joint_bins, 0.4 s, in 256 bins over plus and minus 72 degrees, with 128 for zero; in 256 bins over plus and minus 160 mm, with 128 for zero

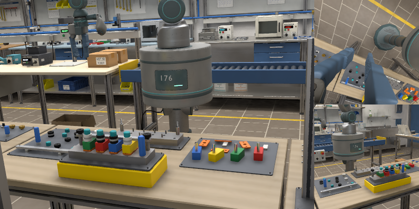R joints 81 23 125 -1 33 -80, 92 -421 302, -1 1 -100, 1 100 1, 34. Torso joints 385. Base. Camera 1765 272 496, -95 -20 -25, -19 98 -6

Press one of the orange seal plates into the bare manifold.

101 127 130 132 130 155 96 128 128 128 128
